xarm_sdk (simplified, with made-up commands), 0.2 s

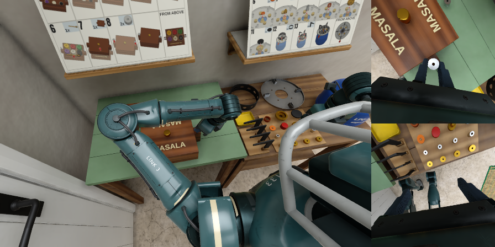R 320 -201 153, 0 0 -100, 0 -100 0, 110. L 381 204 118, 26 35 -90, 78 -62 -1, 24. Base. Camera 33 263 686, 54 -1 -84, -6 -100 -3
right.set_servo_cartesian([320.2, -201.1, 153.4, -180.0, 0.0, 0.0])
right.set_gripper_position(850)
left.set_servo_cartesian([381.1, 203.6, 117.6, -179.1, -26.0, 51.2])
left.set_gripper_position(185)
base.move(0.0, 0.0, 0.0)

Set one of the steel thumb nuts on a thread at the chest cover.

right.set_servo_cartesian([320.2, -201.1, 153.5, -180.0, 0.0, 0.0])
left.set_servo_cartesian([383.5, 206.4, 114.7, -179.2, -26.0, 51.2])
left.set_gripper_position(109)
base.move(-0.1, 0.0, 0.0)
